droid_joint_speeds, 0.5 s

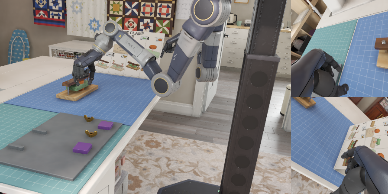R joints 67 7 -7 133 36 -114 -38, 291 -366 164, 0 0 -100, 100 0 0, 72, tips 15 -12 123, 15 105 124, 6 43 75, -9 41 66, -21 39 60. L joints -19 30 5 89 -33 -96 48, 547 171 119, 0 -1 -100, -73 -69 0, 19, tips 15 -23 125, 15 -71 126, 6 -43 74, -10 -40 66, -22 -39 60. Torso joints 564. Base. Camera 31 1125 435, 24 -91 -32, -96 -28 6

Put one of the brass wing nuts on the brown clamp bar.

[0.00, 0.00, 0.00, 0.00, 0.00, 0.00, 0.00, 0.25, 0.000, 0.000, 0.000, 0.000, 0.000, 0.000, 0.000, 0.000, 0.000, 0.000, 0.000, 0.000, 0.000, 0.000, 0.000, 0.02, -0.11, 0.10, 0.07, -0.22, -0.23, 0.43, 0.81, 0.000, 0.000, 0.000, 0.000, 0.000, 0.000, 0.000, 0.000, 0.000, 0.000, 0.000, 0.000, 0.000, 0.000, 0.000, 0.000, 0.000, 0.000, 0.000]
